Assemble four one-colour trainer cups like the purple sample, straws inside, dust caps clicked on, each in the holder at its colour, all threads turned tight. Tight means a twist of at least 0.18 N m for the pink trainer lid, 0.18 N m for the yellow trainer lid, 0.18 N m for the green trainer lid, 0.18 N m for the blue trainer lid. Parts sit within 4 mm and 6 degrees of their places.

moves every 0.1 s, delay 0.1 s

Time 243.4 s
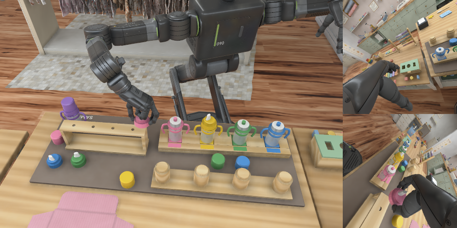C545 R479665413494599486600506496046t515517624i524577625m506578625r490543556l478542551e428630486 L642624468500600500470500595096t515512623i521394624m504394625r487393622l472396602e691614532

R551499521497482500500
R550502521497482500500
R545505519498484500500
R533509514498488500500
R518514508499492499500
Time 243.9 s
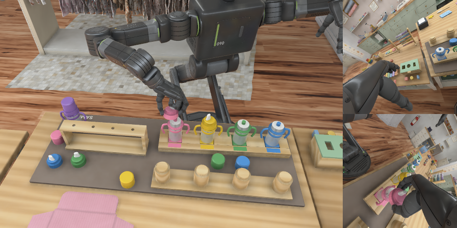C545 R502667422497598479597508524046t515517624i524577625m506578625r490543556l478542551e430630479 L642624468500600500470500595096t515512623i521394624m504394625r487393622l472396602e691614532

R506515503
R501509501
R500504500500500500500
R500500500
hold
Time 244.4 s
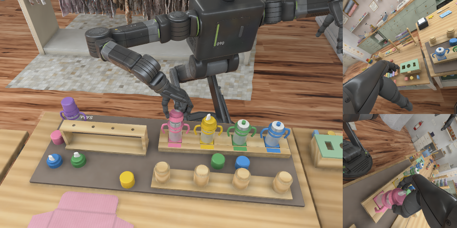C545 R503671423499598479596507527046t515517624i524577625m506578625r490543556l478542551e430630479 L642624468500600500470500595096t515512623i521394624m504394625r487393622l472396602e691614532

hold
R500500500
R500503500
R500505500499500500500
R500505500
R500503499498499500500
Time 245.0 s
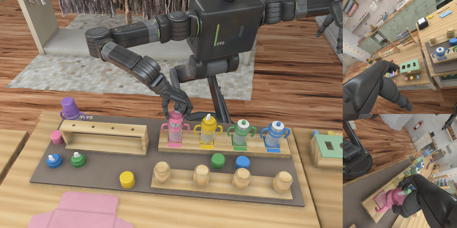C545 R503673423499598478596507527046t515517624i524577625m506578625r490543556l478542551e430631479 L642624468500600500470500595096t515512623i521394624m504394625r487393622l472396602e691614532

R500502497
R500501497500500500500
R500501498502500500500
R500502499504500500500
R501502498508500500500
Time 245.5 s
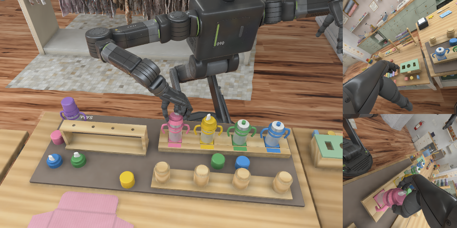C545 R503674422499598480596507528046t515517624i524577625m506578625r490543556l478542551e431631478 L642624468500600500470500595096t515512623i521394624m504394625r487393622l472396602e691614532

R501501497511500500500
R501501497513500499500
R500501498511500499500
R500501499508500500500
R500501500504500500500
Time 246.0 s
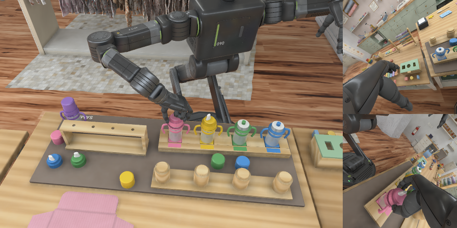C545 R503676421500600498596501529046t515517624i524577625m506578625r490543556l478542551e434631472 L642624468500600500470500595096t515512623i521394624m504394625r487393622l472396602e691614532

R500501501
R501501501
R501501500
hold
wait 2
R500501500500523500500
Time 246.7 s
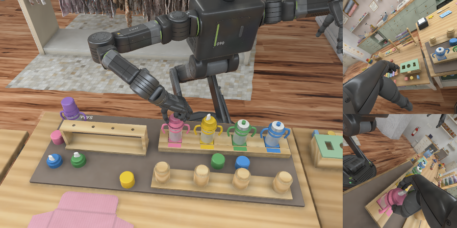C545 R503676421500600499596500528046t516517624i524577625m506578625r490543556l478542551e434632471 L642624468500600500470500595096t515512623i521394624m504394625r487393622l472396602e691614532

R500501500500546500500t501531492
R499501501500555500500
R500501501500554500500
R500501500500551500500
R500500500499548500500
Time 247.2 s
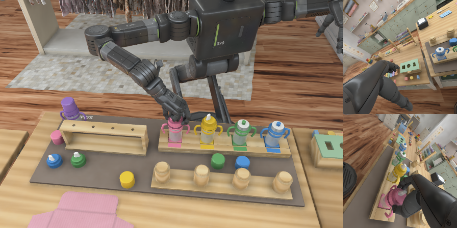C545 R503676421499600500593501463046t515517624i524577625m506578625r490543556l478542551e428631485 L642624469500600500470500595096t515512623i521394624m504394625r487393622l472396602e691614532

R500500500499546500500
R500501500499546500500
R500500500500547500500
R500500500500549500500
R500500500500553500500
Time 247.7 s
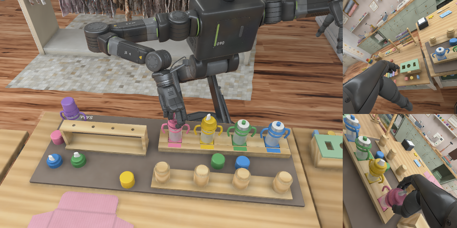C545 R503676421500600500528500404046t514517624i524577625m506578625r490543556l478542551e429631484 L642624468500600500470500595096t515512623i521394624m504394625r487393622l472396602e691614532

R500500500500556501500e525502446
R501500500500558501500
R501499500500547502500t501516497i499492499m500492498
R501500500500529501500t500501500i500501500m500499500
R500499501501502501500t500499500m500501500
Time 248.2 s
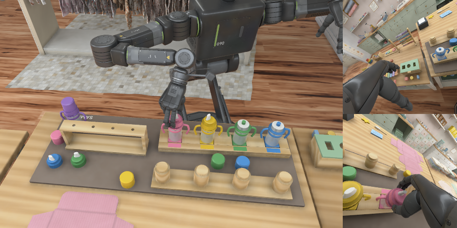C545 R503676421500600500443500418047t514516624i524577625m506578625r490543556l478542551e441632461 L642625468500600500470500595096t515512623i521394624m504394625r487393622l472396602e691614532

R499499501501473500500t500499500i500502500m500501500
R499500501501454500500t500499500i500502500m500502500
R499500501500448500500t500498500i500503500m500503500
R500499501499447500500t500494500i500505500m500505500r500499504l500499503
R500498501499449499500t501496500m500502500
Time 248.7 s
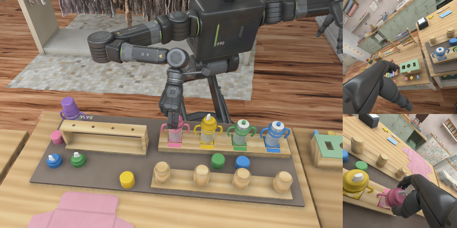C545 R503677421499600501496501400054t514513624i524581625m506582625r490543556l478542551e430631480 L642624468500600500470500595096t515512623i521394624m504394625r487393622l472396602e691614532

R500498500499451499500t501498500i500501500r500498507l501498506
R500498499499452499500t501501500
R500499499499453499500t500501500r500500503l500500503
R500499499500453499500r500500502l500500502
R500499499500454499500r500500502l500500502
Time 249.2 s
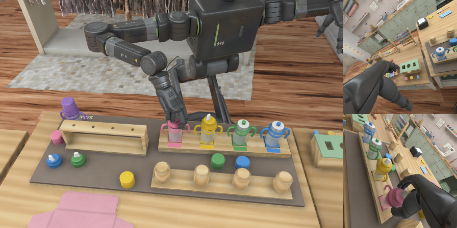C545 R503676421499600500572501431058t515510624i524583625m506583626r490541563l478540557e427630488 L642624468500600500470500595096t515512623i521394624m504394625r487393622l472396602e691614532

R501499499500452499500
R501499500500449499500r500500502
R501499500500447500500
R501499500499447500500t500501500i500499500m500499500e519501460
R501499500500459500500t500507500i500493500m500493500
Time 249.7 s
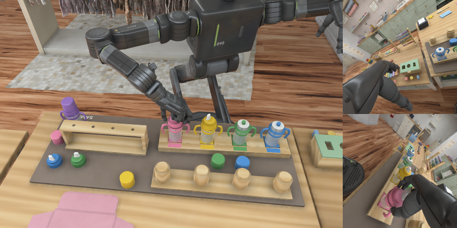C545 R503676421500600500599500512058t515511624i524583625m506583626r490541566l478539559e433632473 L642624468500600500470500595096t515512623i521394624m504394625r487393622l472396602e691614532

R500498500500478500500i500493500m500492500
R500500501500506500500t501511499i499495500m500495499r500500499l501500499
R500499501500532501500t501524495i499490498m500491497r500500497l501500498
R499499501500548501500t503537490i498484497m500484495l501500497
R500499501500552500500t503536489i498483496m500483494r500500497
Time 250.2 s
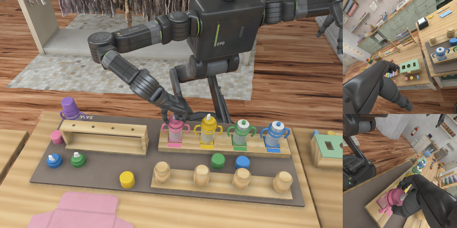C545 R503676421499600500599501511046t515517624i524578625m506579625r490541564l479539558e431631477 L642624468500600500470500595096t515512623i521394624m504394625r487393622l472396602e691614532

R500499501499552499500t504538488i498479496m500479494r500500497l500500498
R501499501499549500500r500500497l500500498
R501499501499547500500i498480496r500500497l500500498
R501499500500545500500t504536489i497482496m499481495r500500497l500501498
R501499500500545500500t504533491i497483497m499483496l500501498
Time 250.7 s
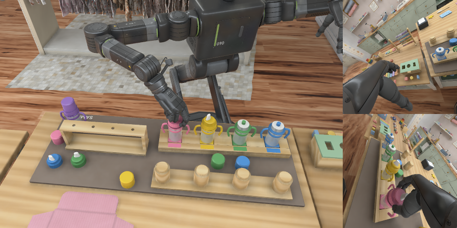C545 R503676421499600500573501431045t514517624i525577625m507578625r490540560l479540554e427630489 L642624468500600500470500595096t515512623i521394624m504394625r487393622l472396602e691614532

R501499500500546500500t504530492i498485497m499484496r500501497l500501498
R501499500499547500500t504527493i498486497m500486496l500501498
R501500500500550500500t504526494i498487498
R501500500500552500500m500487497r499501499l500501499e520505453
R501499500500553501500m500486497
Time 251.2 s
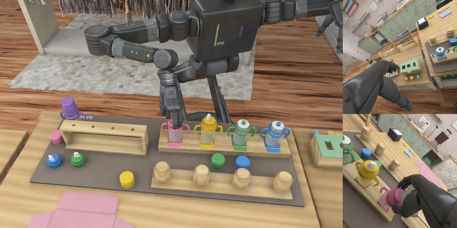C545 R503677421500600500508500400046t515517624i524578625m506578625r490541557l478541551e429631481 L642624468500600500470500595096t515512623i521394624m504394625r487393622l472396602e691614532

R501499500500552501500t502523495i499488498m500488497e534501445
R501499500501539501500t501510499i499495500m500495499
R500499500501521501500t500499500i500501500m500500499r501499500
R500499501501492501500t500499500m500501500
R500500501501466501500t500499500i500502500m500502500
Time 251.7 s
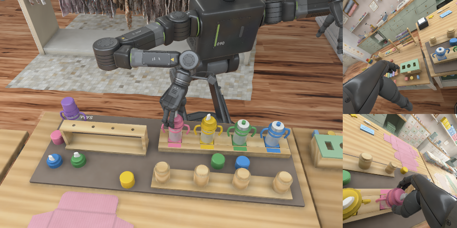C545 R503677421501600500440500420048t515515625i524578626m506579625r490542556l478542551e441632461 L642625468500600500470500595096t515512623i521394624m504394625r487393622l472396602e691614532

R499500501500451501500t500499500i500502500m500502500
R499499502500446500500t500496500i500504500m500504500r500500501l500499501
R499498501500448499500t500494500i500504500m500505500r500500503
R500498500500450499500t500497500i500502500m501502500r500499503l501498505
R500499500499452499500m501499500r499499506l501499504
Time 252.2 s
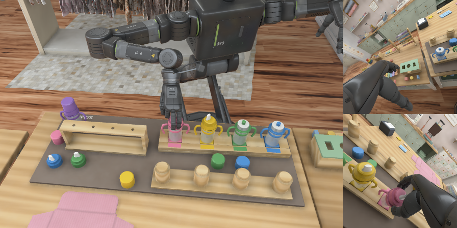C545 R503677421499600501511501401057t515511625i524583626m506584625r491541558l478541552e430631481 L642624468500600500470500595096t515512623i521394624m504394625r487393622l472396602e691614532

R500499499499454499500t500501500
R500499499500455499500m500499500l501498503
R500499499500455499500r500500502l501499503
R500499500500454499500r500500502
R501499500500452499500
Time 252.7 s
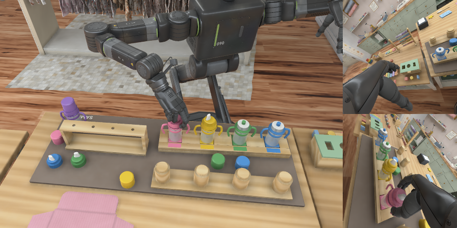C545 R502677421499600500584501446058t515510625i524583626m506583625r490540564l479539558e428630487 L642624468500600500470500595096t515512623i521394624m504394625r487393622l472396602e691614532

R501499500500449499500r500501501l500500501
R501499499500447500500l500500501e515504463
R501499500500448500500t500502500i500498500m500498500r500500501
R501498500500462500500t500508500i500492500m500492500
R500500500500480500500t500502500i500499500m500499500
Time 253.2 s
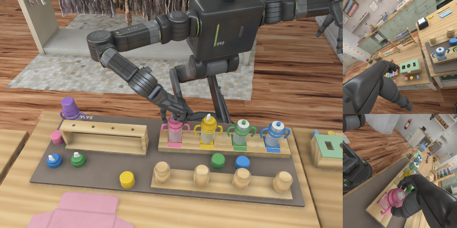C545 R503676421500600500597500523057t515511625i524583626m506583625r490540566l479539559e434632473 L642624468500600500470500595096t515512623i521394624m504394625r487393622l472396602e691614532

Rt501514498i499494499m500494498r500500498l500500499
R500499501500498500500t501527494i499489498m500489497r500500497l500500498
Rt503537489i498482497m499482495r500500497l501500497
Rr500500497
Rt503537489i498478496m499479495r500500497l501501497
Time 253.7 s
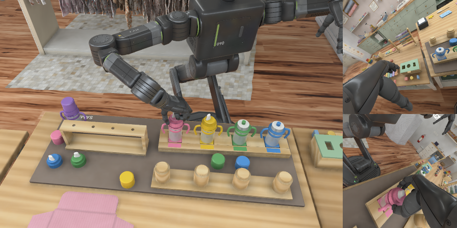C545 R503677421501600500591499541046t516518624i524579625m506578625r490540563l479539557e436632469 L642624468500600500470500595096t515512623i521394624m504394625r487393622l472396602e691614532

Rm500479494r500500497
Rm500480494r500500497l500500498
Rt502535489i499481496m500482495r500501497l500500498
R500499501500509501500t502531492i499484497m500485496l500500498
R500499501500529501500t501529492i499485497m500486496r500501498l500501498
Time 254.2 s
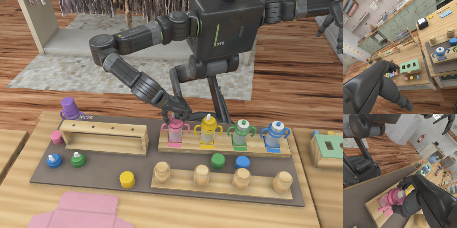C545 R503677421500600500592500540046t515517624i524578625m506577625r490540559l479540553e436632469 L642624468500600500470500595096t515512623i521394624m504394625r487393622l472396602e691614532

R500500501500545500500t501527493i498486497r500501498
R500500501499553500500t502526494m500487497l500501499
R500499501499553500500i498487498r499501499l500501499
R500499501500549500500t503528493r499501499
R501499501500546500500t503529493i499486498m500486496r500501499
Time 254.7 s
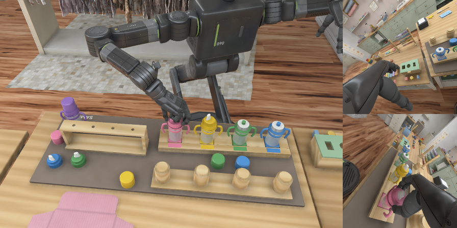C545 R502677421499600500593501463046t515516624i524578625m506577625r490542556l478541551e428630486 L642624468500600500470500595096t515512623i521394624m504394625r487393622l472396602e691614532

R501499500499546500500
R501500501499545500500t503531492i499484497m500484496r500501500
R500500501500546500500
R501500500500547500500
R501500500500549501500m499485496
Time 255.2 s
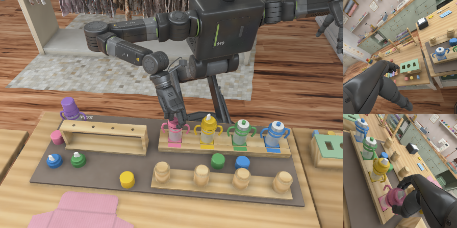C545 R503677421500600500538500407046t515516624i524578625m507577625r490543556l478541551e428630486 L642624468500600500470500595096t515512623i521394624m504394625r487393622l472396602e691614532

R501500500500551501500e518505454
R501500500501553501500
R500499500501554501500
R500499500500545501500t502516497i499492499m500492498
R501499500500527501500t499500500i500499500m500499500
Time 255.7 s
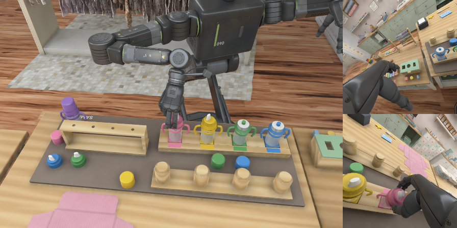C545 R503677421501600500459501409046t515516624i524578625m506577625r490543556l478541551e437632467 L642624468500600500470500595096t515512623i521394624m504394625r487393622l472396602e691614532

R501499501501501501500t500499500i500501500m500501500
R500499501501473501500t500499500i500502500m500502500
R499500502501454500500t500499500i500503500m500502500
R499499502500447500500t500498500i500503500m500503500
R499499501499448500500t500495500i500504500m500505500r500499502l500500502
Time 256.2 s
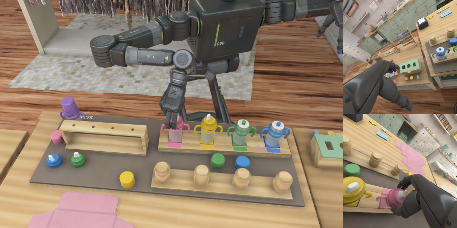C545 R503677421500600501469501405051t515513624i524580625m506580625r490543556l478541551e435632470 L642625468500600500470500595096t515512623i521394624m504394625r487393622l472396602e691614532

R500499500499449500500t500497500i500502500r500498506l500499503
R500499500500451499500m500502500r500499505l501498506
R500498500500453499500m500499500l500499503
R500498499500455499500t501501500r500500502l500500502
R500499499500455499500r500500502l500500502
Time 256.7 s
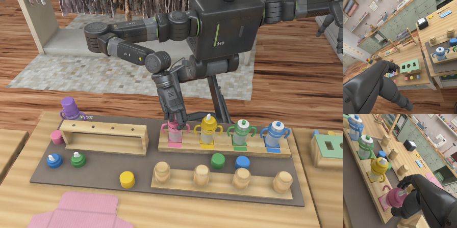C545 R503677421499600501553501415059t514510624i524583625m506584625r490541562l478540556e427630488 L642624468500600500470500595096t515512623i521394624m504394625r487393622l472396602e691614532

R500499499500455499500r500500502
R500499500499452499500r500500502
R501499500499449499500l501500502
R501499500500447500500r500499501e514503463
R501500500500447500500i499499500r500499502
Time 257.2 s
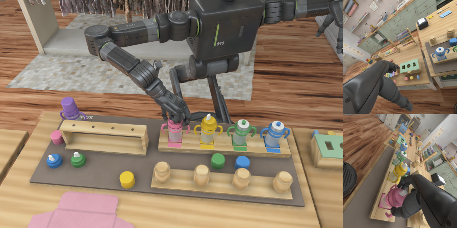C545 R503677421500600500600500491057t515511624i524583625m506583625r490541565l479540559e431632478 L642624468500600500470500595096t515512623i521394624m504394625r487393622l472396602e691614532

R501499499500458500500t500506500i499494500m500494500
R501500500500475500500t500512500i500488500m500488500
R500499501500502501500t500512500i500489500m500488500
R499499501500528501500t500508499i500498499m500499499r500500499
R499500501500545500500t502524495i498493498m500494497r500500497l500500498
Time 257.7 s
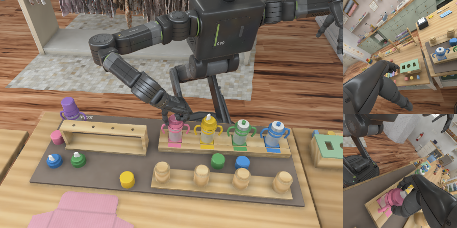C545 R503677421500600500594500535048t515514625i524577626m506576626r490540566l479540559e435632470 L642625468500600500470500595096t515512623i521394624m504394625r487393622l472396602e691614533

R499500501500550500500t504537490i498485497m500487495
R500499501500551500500t504536489i498482497m500483495r500500497l501500497
R501499501500549500500t504537488i498477495m500480494r500500497
R501499501499547500500t504537488m500479494r500500497l501500498
R501499501499546500500r500500497l500500498e495500513
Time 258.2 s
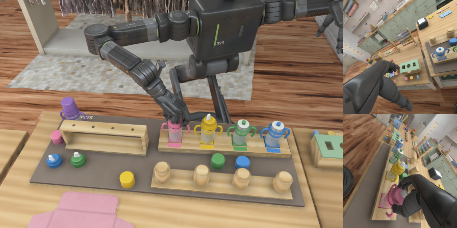C545 R502677421499600501585501448045t515518624i524578625m506578625r490540562l479540556e427630488 L642624468500600500470500595096t515512623i521394624m504394625r487393622l472396602e691614533

R501499501499545500500r500500497l500500498
R501499500500545500500
R501499500500544500500m499481494r500501497l500501498
R501499500499536500500
R501499500499527501500
